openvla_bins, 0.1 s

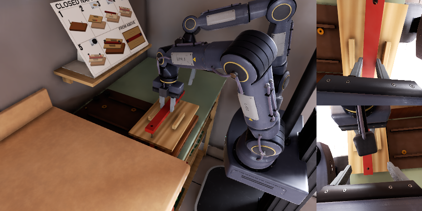R 89 -113 909, -21 95 25, -89 -29 36, 95. L 37 7 861, -1 79 61, 88 29 -37, 33. Base. Camera 680, 1 -79 -61

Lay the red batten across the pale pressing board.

128 128 128 128 128 128 220 128 129 129 128 128 128 54 128 128 128
